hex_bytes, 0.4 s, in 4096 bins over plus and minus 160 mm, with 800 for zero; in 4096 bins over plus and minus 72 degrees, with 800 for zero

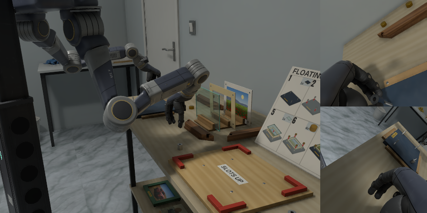R 40 395 1112, 1 100 1, -52 -1 85, 39, tips 15 20 124, 24 74 125, 6 74 125, -10 40 66, -21 39 60. L -50 377 1634, 0 100 0, -86 0 -50, 8, tips 15 -33 124, 24 -55 126, 6 -56 125, -10 -43 56, -22 -42 51. Base. Camera 463, -1 28 96, 100 5 0

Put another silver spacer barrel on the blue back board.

9DF47687B7FE8026A59648008008008008008008008008008008008008008008008047FF801800800800FFF800800800800800800800800800800800800800800800800800800
